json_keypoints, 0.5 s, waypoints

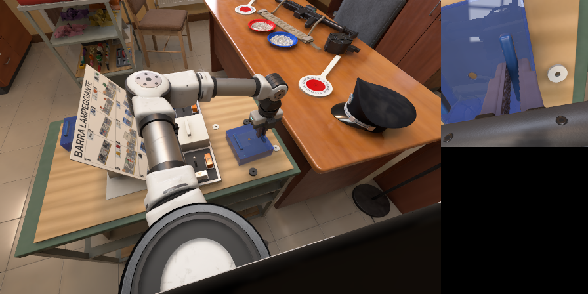R 651 -297 74, 0 0 -100, 10 -100 0, 11. Base. Camera 239 -18 668, 54 -15 -83, -26 -97 0
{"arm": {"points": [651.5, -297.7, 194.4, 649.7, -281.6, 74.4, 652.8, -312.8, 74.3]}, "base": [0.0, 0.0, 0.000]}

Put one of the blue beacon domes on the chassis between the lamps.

{"arm": {"points": [647.6, -283.2, 256.9, 646.5, -272.8, 136.9, 648.4, -292.9, 136.8]}, "base": [0.0, 0.1, 0.000]}
